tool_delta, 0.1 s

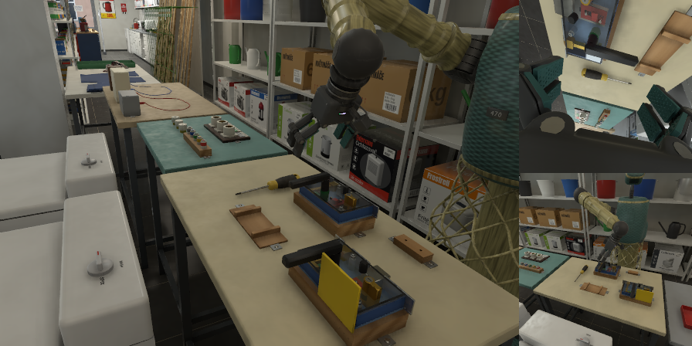R 137 258 759, -17 88 44, -91 3 -41, 112. Camera 452, 1 40 92, 100 -2 0

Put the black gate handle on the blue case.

R493499486500506500500
